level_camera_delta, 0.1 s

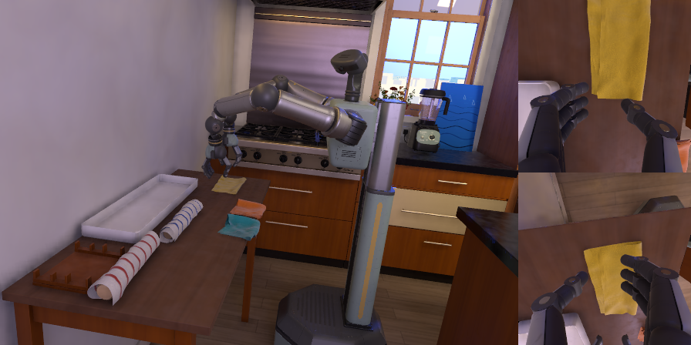R -112 460 1810, 7 99 -8, 98 -8 -18, 48, tips 0 -34 145, 23 32 147, 0 32 147, -23 32 147. L -147 461 1603, 9 97 24, 98 -4 -21, 49, tips 0 34 145, 23 -32 147, 0 -32 146, -23 -32 147. Base. Camera 545, 2 27 96, 100 -8 0

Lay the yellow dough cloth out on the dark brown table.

R500503498501499501501t500499500i500500500m500501500r500500500 L501500499500503501501t500500500i500499500m500500500r500499500 B500500500
